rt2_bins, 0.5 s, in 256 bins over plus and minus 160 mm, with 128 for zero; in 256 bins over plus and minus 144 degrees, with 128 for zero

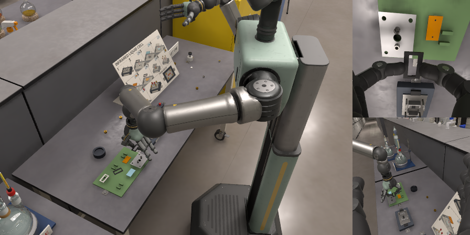R 401 -340 495, 66 74 -7, 74 -67 -5, 126, tips 0 -75 145, 23 74 147, 0 74 147, -23 74 147. L 536 79 73, 1 -1 -100, 92 -39 1, 16, tips 0 19 129, 23 -85 142, 0 -15 130, -23 -88 141. Base. Camera 284 1030 1146, 6 -74 -67, -100 -8 0

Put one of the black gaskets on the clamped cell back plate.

0 128 128 128 128 128 128 0 128 128 128 128 128 128 128 128 128 128 128 128 103 39 128 128 128 128 253 128 128 128 128 128 128 128 128 128 128 128 128 128 128 128
